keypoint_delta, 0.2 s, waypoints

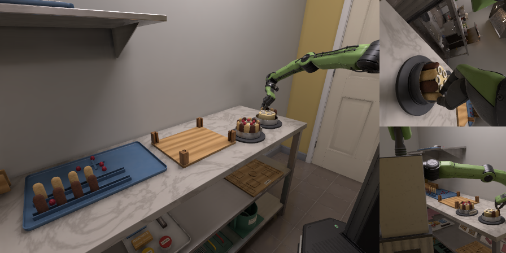R 490 408 1264, -56 82 -9, 12 -2 -99, 0, tips 15 37 124, 16 57 125, 7 45 63, -10 43 56. Base. Camera 1323, -1 39 92, 100 3 0

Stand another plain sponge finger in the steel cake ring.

R500500500500499499500499499t500501500i500499500m500500500r500499500 B500500500
